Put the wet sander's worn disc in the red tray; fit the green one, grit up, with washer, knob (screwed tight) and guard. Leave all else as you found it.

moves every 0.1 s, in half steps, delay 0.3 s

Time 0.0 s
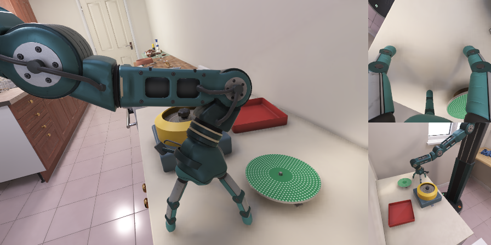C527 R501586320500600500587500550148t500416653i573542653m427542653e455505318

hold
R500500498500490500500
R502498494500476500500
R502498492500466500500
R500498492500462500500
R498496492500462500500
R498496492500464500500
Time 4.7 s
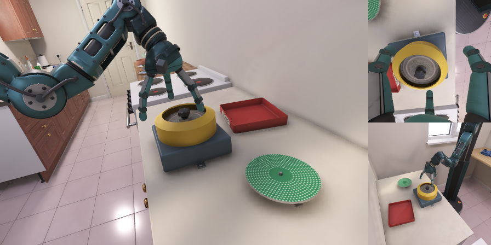C527 R485548373500600500409500542148t500416653i573542653m427542653e423522344

B533500499
R505506512498500500500 B536500499
B528500499
hold
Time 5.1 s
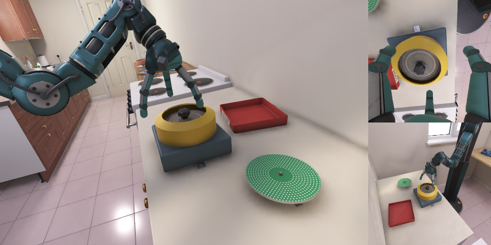C527 R485547375500600501409500541148t500416653i573542653m427542653e424522349

hold
hold
hold
hold
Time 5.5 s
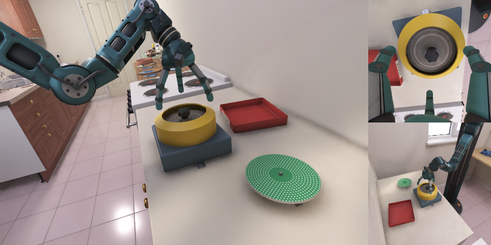C527 R493549389499600499409500541148t500416653i573542653m427542653e430522359

hold
hold
hold
hold
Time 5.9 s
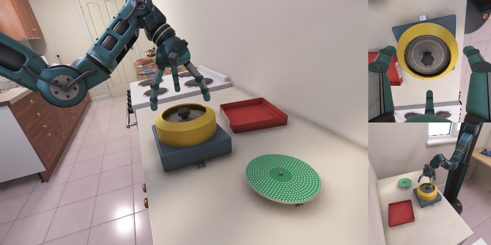C527 R491548385500600500409500541148t500416653i573542653m427542653e429522358

hold
hold
Rt500495498i504503498m496503498
Rt500487492i512507493m488507493
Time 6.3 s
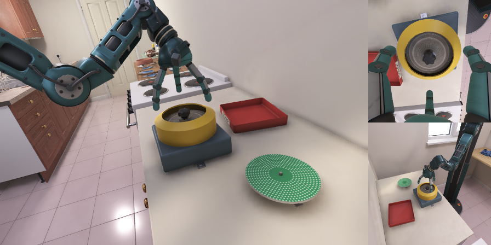C527 R492548386500600500409500541148t500416653i573542653m427542653e429522358

Rt500479486i518510488m482510488
Rt500480485i518510486m482510486
hold
Rt500495495
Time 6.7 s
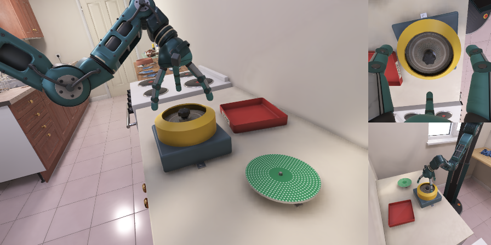C527 R492548386500600500409500541148t500408648i579546649m421546649e429522358

hold
Ri502501499m498501499
R500504500
R502516496
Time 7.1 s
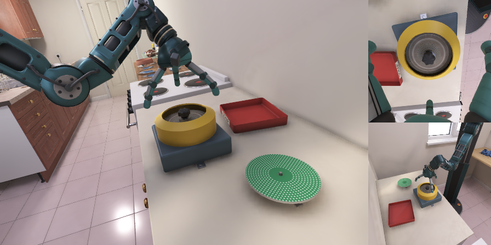C527 R492548386500600500409500541148t500391635i593554638m407554638e429522358

R502530494
R502548496
R502558498
R500558500
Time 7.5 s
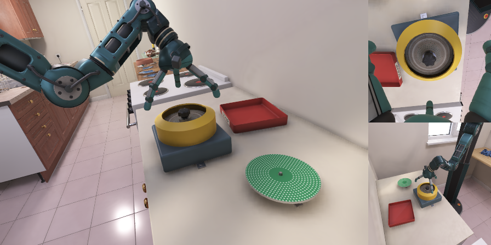C527 R492550386500600500409500541148t500391635i595555637m405555637e429522358

R500550500t500504504i496498502m504498502
R500536500t500506505i495497503m505497503
R500524500t500506505
R500512500t500505504i495497503m505497503
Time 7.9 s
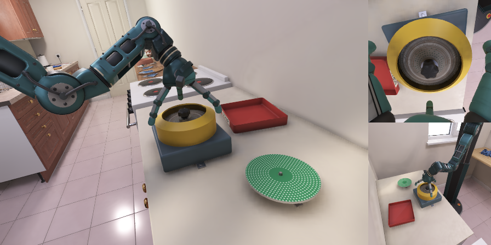C527 R492562385500600500409500541148t500391635i595555637m405555637e426525355

Rt500504503i496497503m504497503
Rt500500499i499500500m504498503
Rt500503501i496498502
Rt500507503i490494506m509495505
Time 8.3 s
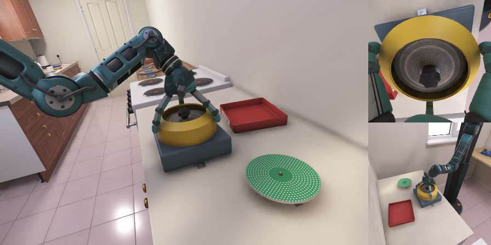C527 R492567385500600500409500541148t500398641i589552640m411551641e425526354

Rt500512506i484490509m515491508
Rt500512506m516491508
hold
R500498500
R500486500m514492507
R500468500
R500446502500498500500
R498432502500494500500
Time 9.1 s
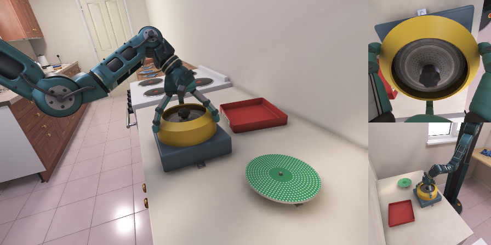C527 R492566385500600500409500541148t500400641i588551641m413550642e425526354

R495428510500484500500
R493430522500474500500
R486442541500468500500
R479454561500468500500
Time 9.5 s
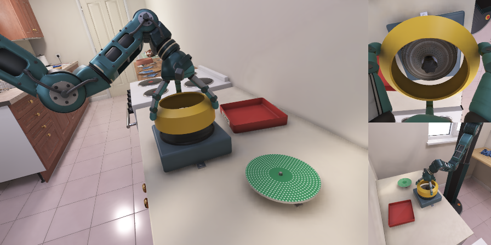C527 R492554386500600500408500538148t500400641i588551641m413550642e427524356

R472472579500468500500
R467484590500470500500
R465496594500470500500
R467504596500468500500
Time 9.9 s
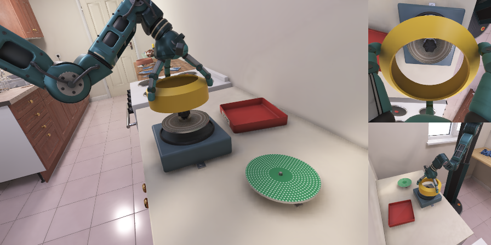C527 R489543396500600500401500516148t500400641i588551641m413550642e429521361

R467514594500468500500
R467520592502470500500
R467530588502470500500
R470542585502468500500
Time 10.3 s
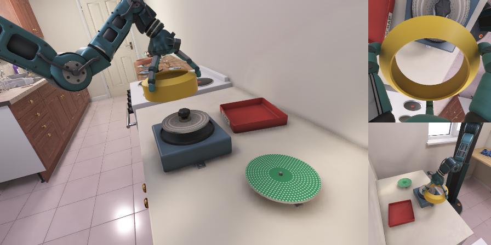C527 R482543417500600499400500492148t500400641i588551641m413550642e426517370

R474556577502468500500
R477566567502470500500
R481576553502470500500
R488580537502470500500
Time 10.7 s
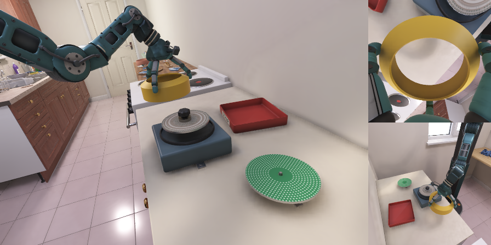C527 R475551436500600499405500468148t500400641i588551641m413550641e423513378

R493576522502468500500
R495566512502468498500
R500556504502470498500
R500548502502472500500
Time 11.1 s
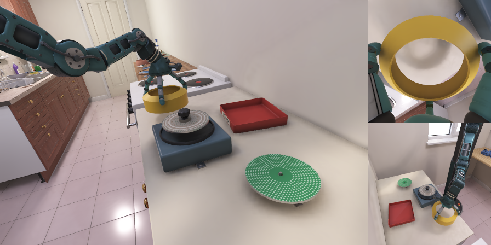C527 R471565446499600499413499450148t500400641i588551641m413550641e421510381

R502534500502482500500
R502524500502492500500t500508504i490493506m509495505
Rt500502501i497498502m503498502
Rt500499500i501500500m499500500
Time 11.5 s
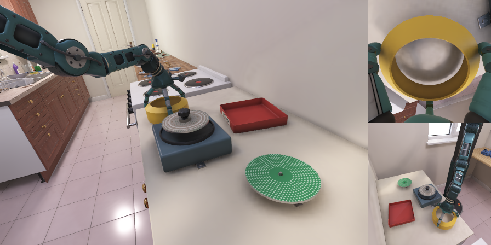C527 R470579448500600499429500430148t500400641i588551641m413550641e422510381

R500500498500500500500t500498498i501501499m499501499
Rt500498498i502501499m498501499
Rt500498498i502501499m498501499
Rt500496496i505503497m495503497
Rt500496497
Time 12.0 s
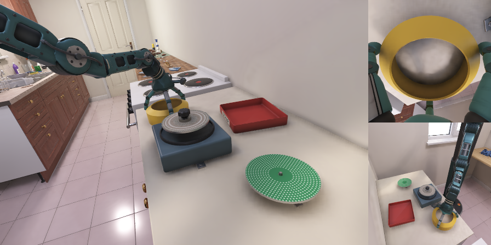C527 R471582448500600500430500429148t500398640i589552640m411551641e423509381

Rt500496497
R498496500m498501499
R498482500
R500466500500502500500
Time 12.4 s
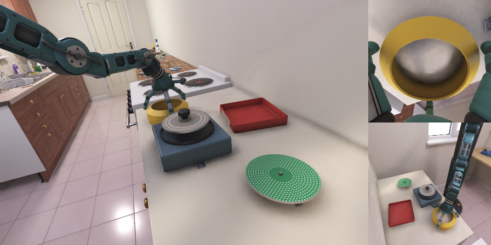C527 R471581448500600500430500429148t500395637i593553638m408553639e423509381

R500454500500508500500
R500452496500516500500t500504504i497498502m503498502
R502452492500526500500t500509508i491495506m509495506
R505452488498532500500t500512510i489494508m511494508
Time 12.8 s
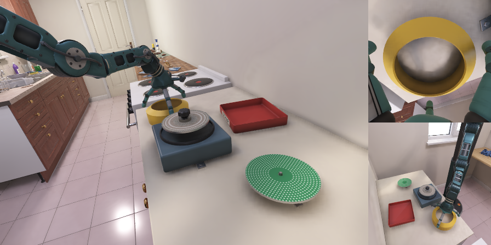C527 R471578448500600500430500429148t500392635i594554638m405555637e423510380

R507454482498534500500t500512508i490494507m510494507
R507458476500534500500t500511507i491495507m508495506
R510464468500534500500t500509506i489494508m510494507
R512468465500532500500t500507505i490494506m511494507
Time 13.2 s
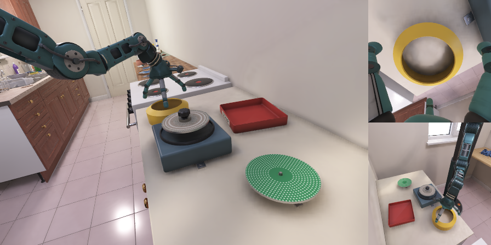C527 R471567446500600500418500442148t500400642i587550642m412551642e421511380

R514472461498530502500t500507504i489493504m511494505
R516476457498530502500t500508502i489494501m510494502
R516480457498530500500t500508501i490494501m509495501
R514484457500528500500t500506500i490494500m511494500
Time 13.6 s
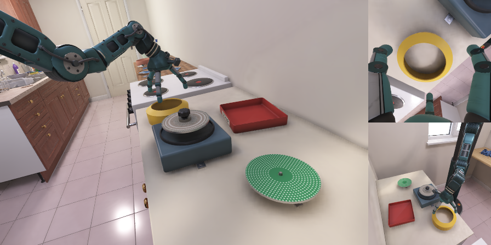C527 R473559440501600501406501465148t500412650i576544651m423544650e421513379

R516486455500528500500t500505500i490494500m510494500
R516490453498528500500t500508500i490494500m510494500
R516492453498528500500t500510500i490494500m510494500
R516492453498530500500t500510500i490494500m510494500
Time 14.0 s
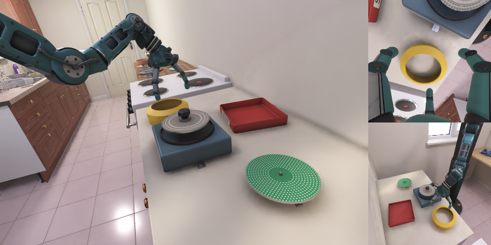C527 R477554431500600501401500487134t500421653i563536653m436537653e422515376

R516492453500530500500t500509500i490494500m510494500
R516494453500528500500t500508500i490494500m510494500
R516496453498528500500t500509500i490494500m510494500
R516498453498528502500t500509500i490494500m510494500
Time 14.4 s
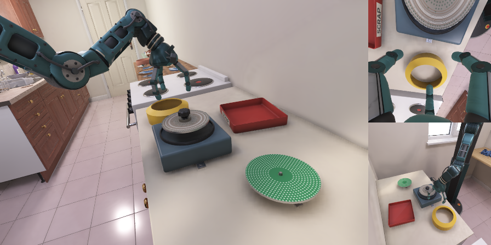C527 R480552420500600500400500509107t500432653i551529652m448530652e424516373

R516498453500528500500t500510500i490494500m510494500
R516500453500528500500t500510500i490494500m510494500
R516500453500528500500t500510500i496497500m505497500
R516500453500528500500t500512500i496498500m505497500
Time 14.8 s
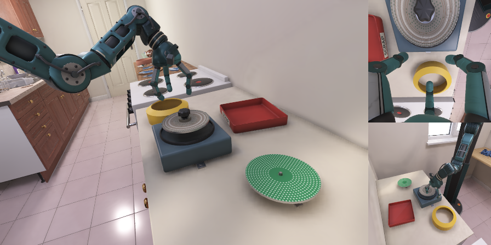C527 R484551410500600500405500530082t500443653i539522653m460523652e426517369

R516502453498530500500t500512500
R516502453498532500500t500505500m501499500
R514502457500534502500t500507498i489494497m511493497
R514504459500536500500t500503500i499500500m501499500
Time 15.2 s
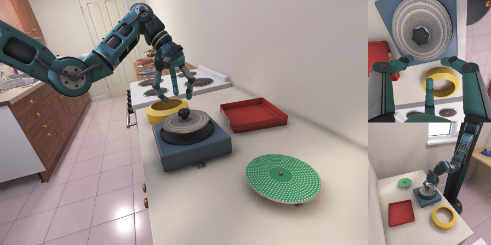C527 R487551399500600501413500550061t500456653i531518653m468518653e428519365

R514506465498536500500t500507498i494496498m506496498
R509510472498534500500t500513496i489493495m512493495
R507516482500532500500t500501501i504502501m497502501
R503524490500528500500t500499502i502501502m498501502
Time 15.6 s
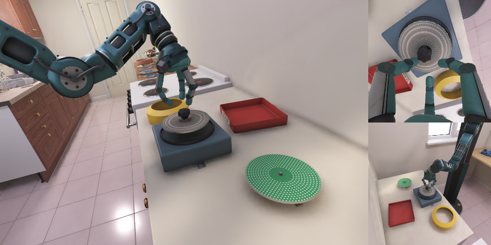C527 R491552390500600500429500570045t500465652i524514651m475514651e431518362

R500528496500520500500t500499502i502501503m498501503
R500526500500514500500t500504500i498499501m502499501
R500514500t500505500i497498500m503498500
Rt500504500i496498500m504498500
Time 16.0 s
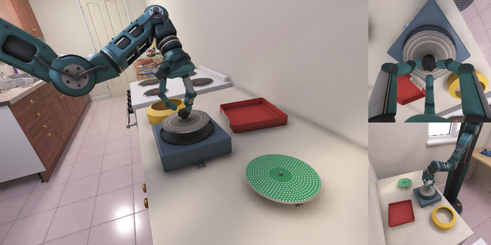C527 R492555385500600500448500585040t500470652i524514651m476514651e433517362

Rt500504500i496498500m499500500
Rt500504500i501500500
Rt500501500i499499499m502499499
Rt500510496i486492493m516491493
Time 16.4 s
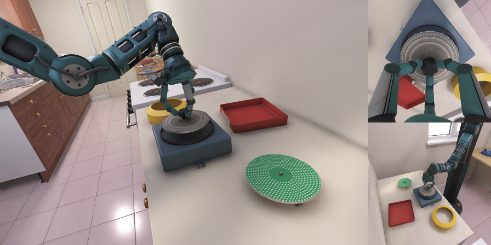C527 R492559385500600500453500588034t500474652i521512652m478513652e433517361

Rt500519491i474485485m526485486
Rt500524487i469482479m531482480
R500500500500496500500
R500500500500482500500
R500500500500462500500
R498500500500430500500
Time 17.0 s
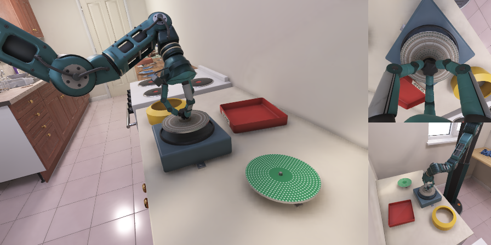C527 R492559385500600500453500588029t500477652i519511652m480511652e433517361

R498500500500402500500
R498500500498390500500
R498500500498388500500
R498500500500388500500
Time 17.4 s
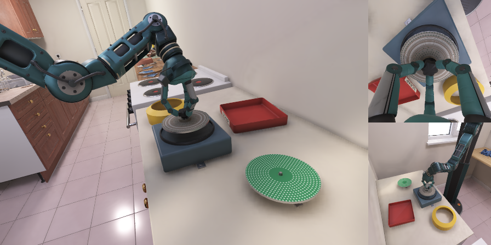C527 R492559385500600501429500570028t500478651i519511652m480511651e430521359

R498500500502398500500t500516492i478487487m522488488
R500500500500440498500t500505498i493496497m507496497
Rt500499500i501500500m499500500
R500500500500498500500t500499500
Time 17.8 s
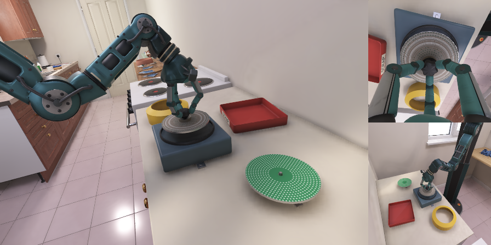C527 R492559385499600500400499495028t500478651i519511652m481511651e425527351

R500500500500504500500t500498500i501501500m499501500
R500500500500516500500t500498500i501501500m498501500
R498500500500536500500t500497500i502501500m497501500
R498500500500570500500i502501500
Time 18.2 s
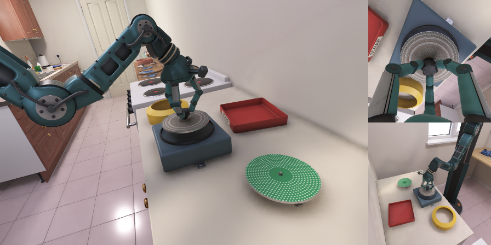C527 R492559385500600500405500469033t500475652i521512652m479512652e424528349

R500502502500598500500i503502500m498501500
R500500502500610500500t500499500
R502500502500612500500t500502500i497498500m502499500
R502500502500610500500t500504500m503498500
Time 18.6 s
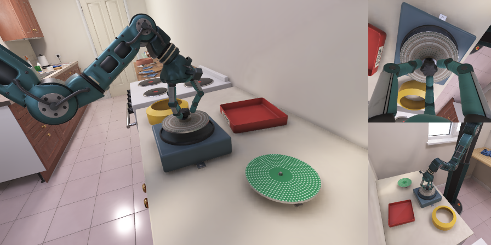C527 R492559385500600500400500498038t500472652i523513652m476514652e424528351

R502498500498600500500
R500498500498562500500t500504500i496498500m503498500
R500498500500522500500t500499500i499500500m500500501
Rt500509497i487492494m512493495
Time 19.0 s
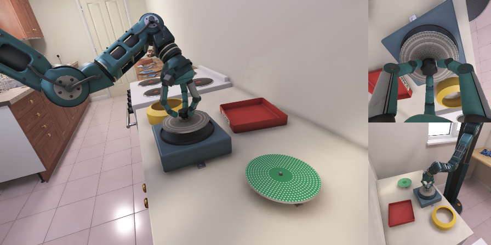C527 R492559385500600500431500572036t500474652i522513652m477513652e430521359

Rt500519491i476486485m524486486
Rt500521489i473485483m527485483
Rt500520490
Rt500520490i474485484m526485484
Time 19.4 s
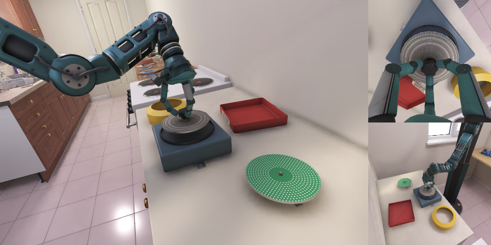C527 R492559385500600500453500588032t500475652i521512652m478512652e433517362

Ri473485483
Rt500521489m527485483
R500496502i472484482m527484483
Rt500522489m528484482
Ri471484481
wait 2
R500496502500490500500t500520490i474485484m525485484
